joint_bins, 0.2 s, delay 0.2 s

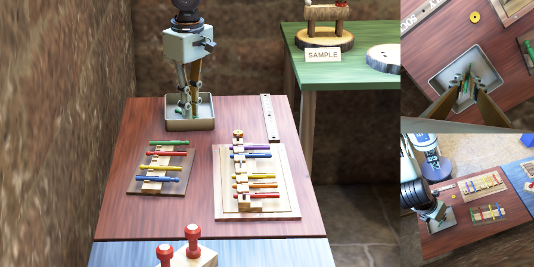R joints 0 61 71 0 48 42, 1000 -1 30, 0 0 -100, 67 74 0, 12. Torso joints 151. Camera 957 1703 837, 1 -89 -46, -100 0 -2

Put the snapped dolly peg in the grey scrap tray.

128 128 128 128 128 128 41 128
